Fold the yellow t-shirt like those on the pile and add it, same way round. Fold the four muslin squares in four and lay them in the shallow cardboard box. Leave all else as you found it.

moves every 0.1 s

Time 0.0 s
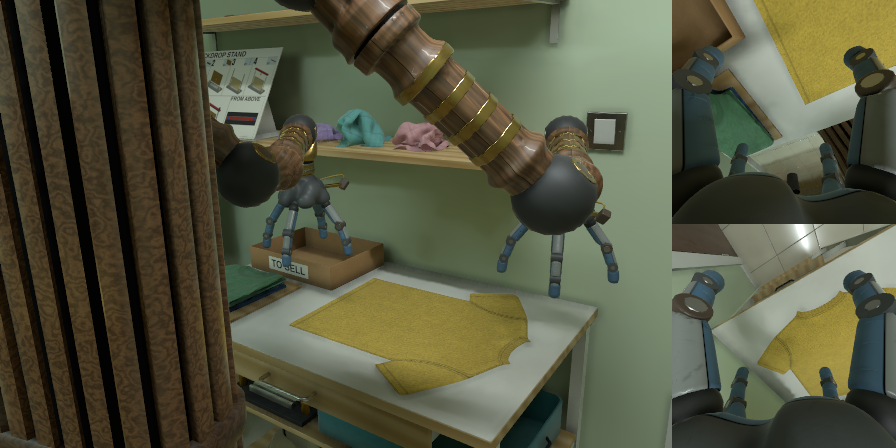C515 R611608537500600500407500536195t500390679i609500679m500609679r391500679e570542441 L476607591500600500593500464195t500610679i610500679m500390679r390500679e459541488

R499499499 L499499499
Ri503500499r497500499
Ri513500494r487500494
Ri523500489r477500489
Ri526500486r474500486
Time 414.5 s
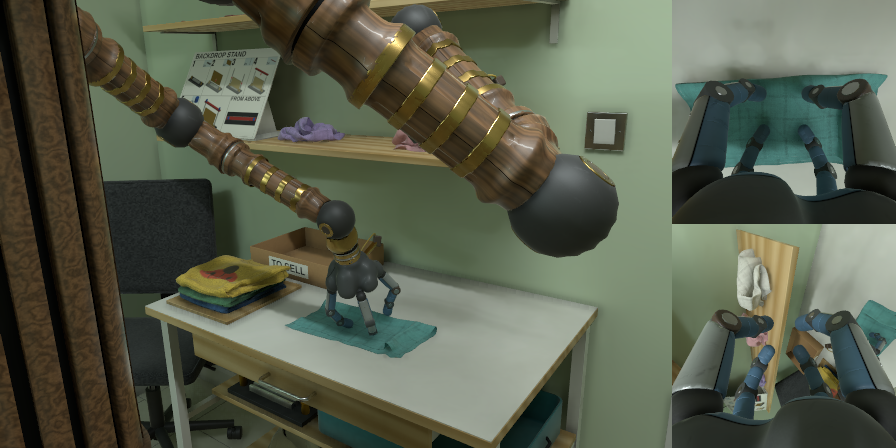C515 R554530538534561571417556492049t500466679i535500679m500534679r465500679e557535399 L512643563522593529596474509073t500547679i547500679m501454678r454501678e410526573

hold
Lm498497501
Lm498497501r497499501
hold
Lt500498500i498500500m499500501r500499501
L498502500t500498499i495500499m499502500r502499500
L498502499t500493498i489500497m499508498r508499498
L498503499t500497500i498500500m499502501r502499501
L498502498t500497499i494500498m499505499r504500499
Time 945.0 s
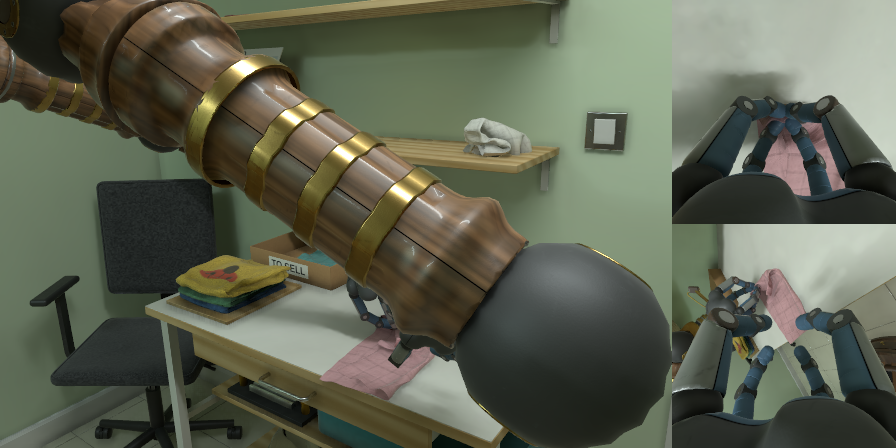C515 R531610475494567574433552447053t500463679i536500679m500537679r463500679e527534322 L527640551533592520593465507004t500512675i511503673m498488674r488500675e412523535

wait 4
R499499500
hold
hold
hold
R498499501500502502500 L498494499
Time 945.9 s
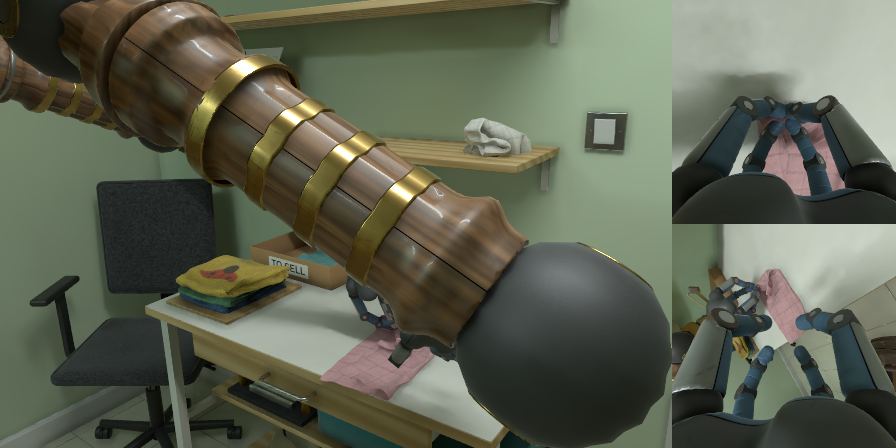C515 R531610475494567574433552448053t500463679i536500679m500537679r463500679e528534322 L526640551534592520593464507004t500512675i511503673m498488674r488500675e412523535

R497499502500503504500 L498489499501501499500
R495498503501505507500 L497484499
R494498503501507509500 L495480497500500499500e495486509
R494498503501508510500 L494478497500500499500
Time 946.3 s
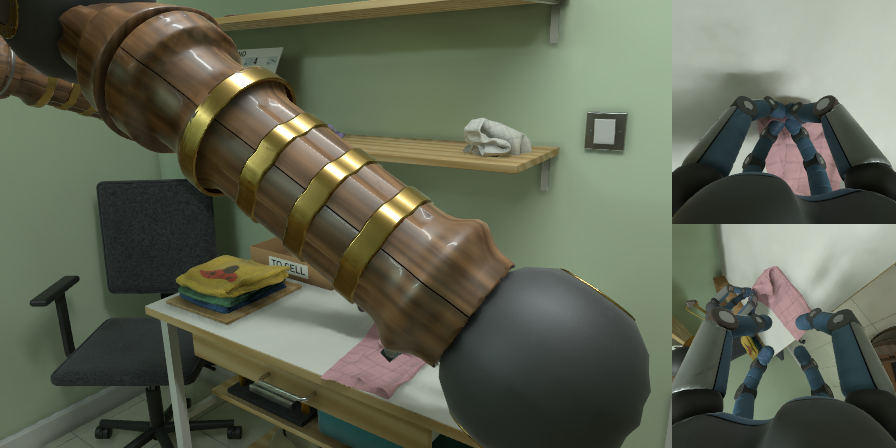C515 R529610476493565575423544454053t500463679i536500679m500537679r463500679e525537322 L525633551535591521593463506004t500512675i511503673m498488674r488500675e409519539

R494498504501508510500 L494477497500500499500
R494498504502507510500 L494477497500500499500
R495498504502507510500 L493476498500501499500
R495498504501508510500e488516502 L492476497500501499500
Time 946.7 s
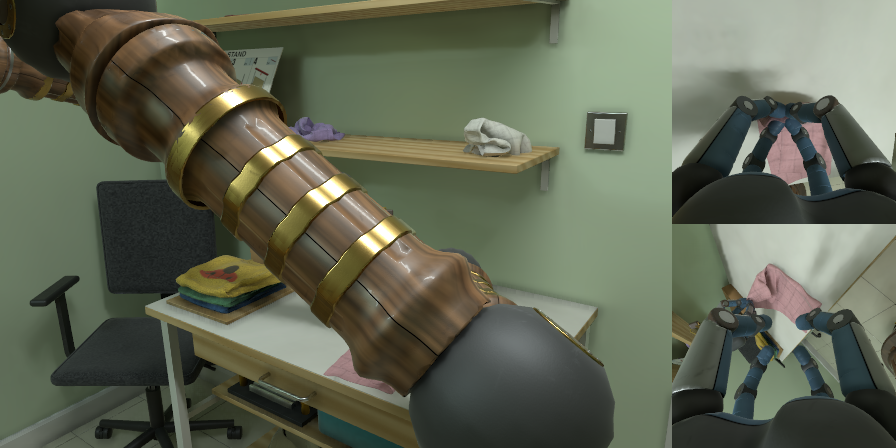C515 R527609478491562578412531465053t500463679i536500679m500537679r463500679e521543322 L523623549537590522592461505004t500512675i511503673m498488674r488500675e405512544

R494498504501508510500e487517502 L492475497
R494498504502507509500e490514503 L492475496500500499500
R495498504501506509500e492512503 L491475497500501498500
R494498504501506509500e493511504 L490475497500501498500
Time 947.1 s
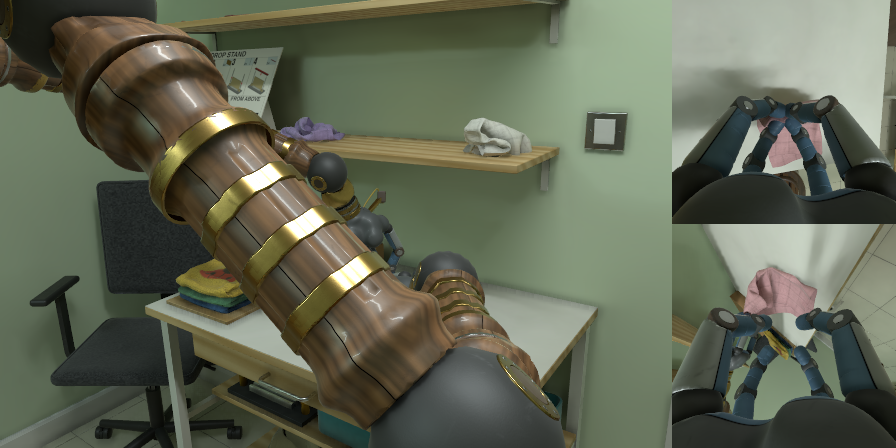C515 R525608480491560580405518475053t500463679i536500679m500537679r463500679e515549322 L520612548540589522591459504004t500512675i511503673m498488674r488500675e399506549

R494498504501505509500 L488474498499501498500
R493498505501505508500e502501504 L486472498499501498500
R494498505501505508500e507496504 L484471497500501498500
R494498504501505509500e504499504 L483471497500501498500
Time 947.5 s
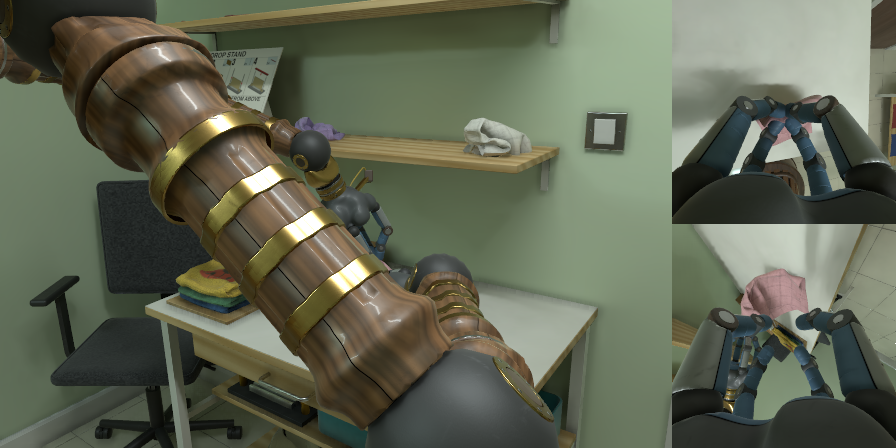C515 R523608482489557581402505483053t500463679i536500679m500537679r463500679e515550323 L514599547543588521590456503004t500512675i511503673m498488674r488500675e391499555

R495498504501505509500 L482472498499501498500
R494497504501505508500 L481471499499501498500
R494498504501505508500e501503503 L481471499500501498500
R494498504501505509500e507496504 L482471499500501498500
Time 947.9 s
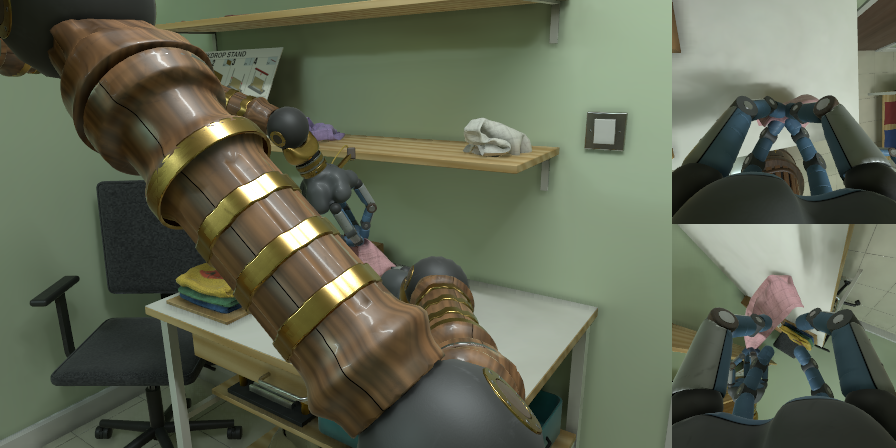C515 R521607484488555583401491491053t500463679i536500679m500537679r463500679e514552324 L506587546546586520588452501004t500512675i511503673m498488674r488500675e381491559

R495498504501505509500e503500504 L482471499499501498500
R495498504501505508500e496506503 L483471499499501498500
R494498504501505508500e494509503 L484471499500501498500
R494498504501505509500e501502503 L484470499500501497500
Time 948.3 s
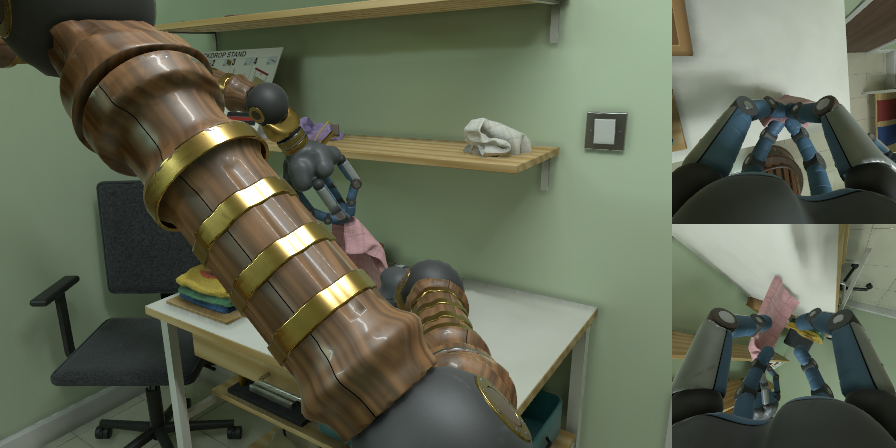C515 R519607486487552585403478499053t500463679i536500679m500537679r463500679e512554324 L499574545550585519586449500004t500512675i511503673m498488674r488500675e371483562

R495498503501505510500e509495504 L484471500499501497500
R495498503501505510500e506497504 L485471501499502497500
R495498503500505509500e499504504 L486472500499502497500
R495498503500504509500e495508504 L486471500499502497500e481481501
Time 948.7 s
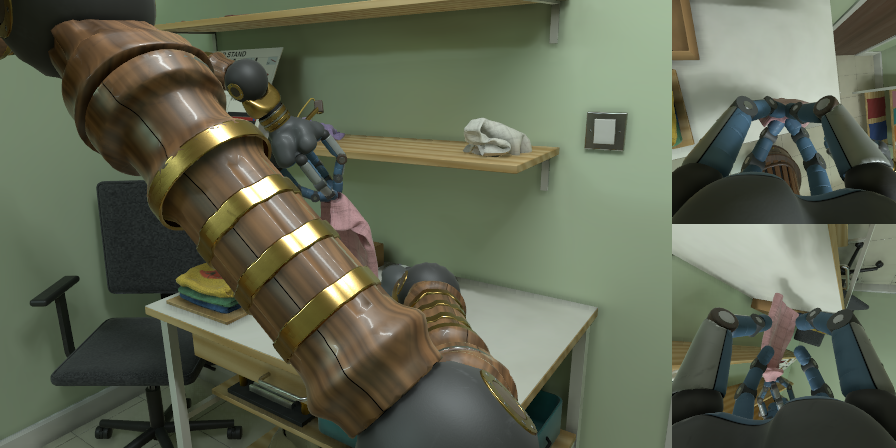C515 R517606488486550586407463506053t500463679i536500679m500537679r463500679e513553325 L494561545554582517584445499004t500512675i511503673m498488675r488500675e360476563

R495498503501504510500e495508504 L485471501
R495498503501505510500e503500504 L485471501499501497500
R495498504500505510500e509495505 L486470501499502496500
R495498504500504509500e505499505 L485471502499502497500
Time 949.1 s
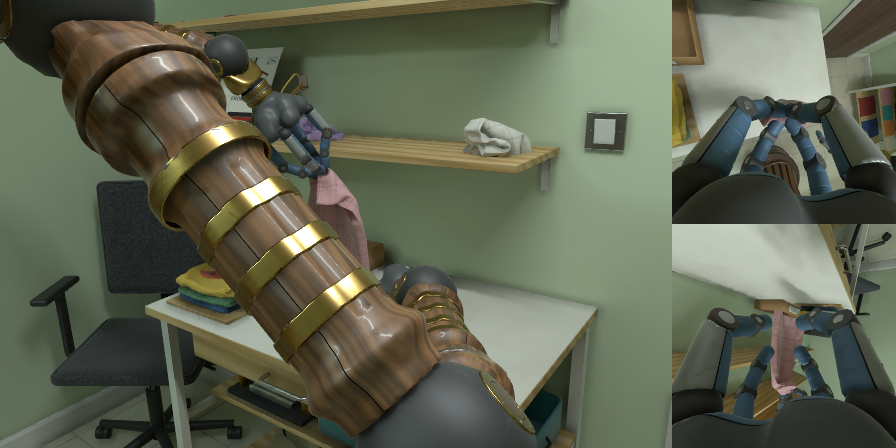C515 R516605489485547587415449512053t500463679i536500679m500537679r463500679e513554326 L488548546558580516581441497004t500512675i511503673m498488675r488500675e350468563

R496498503500504509500 L486471502500502498500
R496499502500504509500 L487474501500501498500
R497499501501504507500 L489477501499501497500
R498499501501503505500e500502503 L492483501
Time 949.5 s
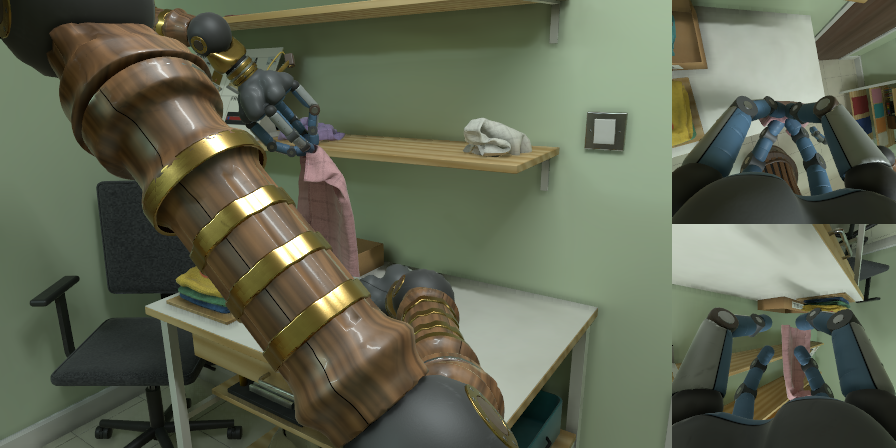C515 R514605490484544588423439517053t500463679i536500679m500537679r463500679e511556326 L483537546561578514579439496004t500512675i511503673m498488675r488499675e341462562

R498499501500502504500e507496503 L494488501
L497494500
R499499500
L499499499500500499500
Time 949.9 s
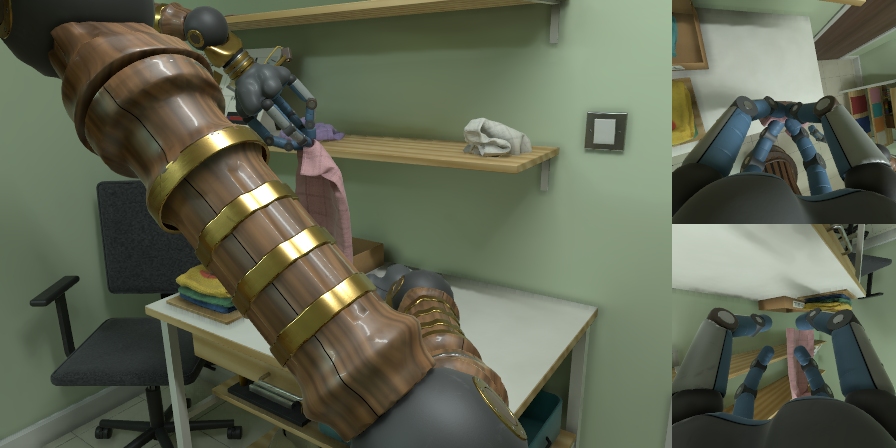C515 R514605491484544588425437518053t500463679i536500679m500537679r463500679e513555327 L482535547561578514579438496004t500512675i511503673m498488675r488499675e339460561

hold
hold
hold
hold
